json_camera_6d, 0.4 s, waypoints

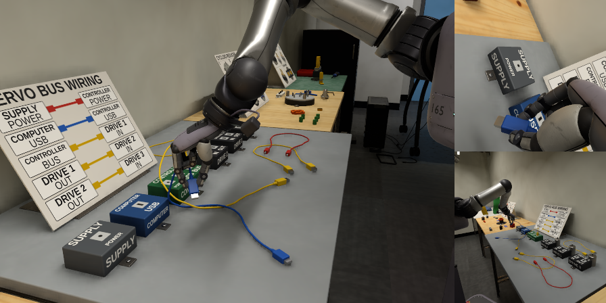R -62 53 684, 1 93 38, -100 3 -6, 4, tips 12 27 104, 15 50 106, 6 38 52, -8 37 47. Base. Camera 1209, 0 -95 -31
{"arm": {"position": [-0.062, 0.053, 0.684], "rotation": [0.064, 0.377, -0.924, -0.998, 0.032, -0.055], "gripper": 0.004, "thumb": [0.012, 0.027, 0.104], "index": [0.015, 0.050, 0.106], "middle": [0.006, 0.038, 0.052], "ring": [-0.008, 0.037, 0.047]}, "base": [0.000, 0.000, 0.000]}

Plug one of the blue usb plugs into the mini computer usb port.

{"arm": {"position": [-0.136, 0.033, 0.738], "rotation": [-0.177, 0.752, -0.635, -0.977, -0.059, 0.203], "gripper": 0.000, "thumb": [0.015, 0.049, 0.095], "index": [0.017, 0.027, 0.096], "middle": [0.006, 0.038, 0.052], "ring": [-0.008, 0.037, 0.046]}, "base": [0.000, 0.000, 0.000]}
